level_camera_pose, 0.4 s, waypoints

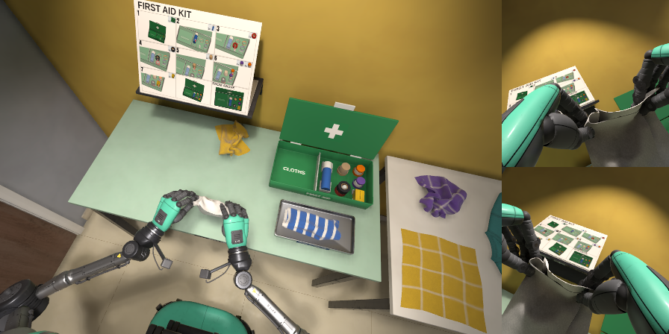R -45 776 277, -27 48 83, 5 -86 51, 0, tips 14 42 125, 23 51 126, 5 52 126, -13 47 121, -28 49 109. L -142 769 300, 61 48 63, -19 86 -47, 0, tips 13 -39 125, 17 -53 126, 4 -51 126, -12 -47 122, -28 -49 109. Base. Camera 1019, 5 87 48, 100 -5 0
R489694319473548583505414551000t500500500i500500500m500500500r500500500l500500500 L464692325561548563481586453000t500500500i500500500m500500500r500500500l500500500 B500500500

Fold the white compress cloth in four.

R489682322473553580505417556000t504528487i497483493m500490495 L465680328560553560479583448000t505470487i503518492m501508496
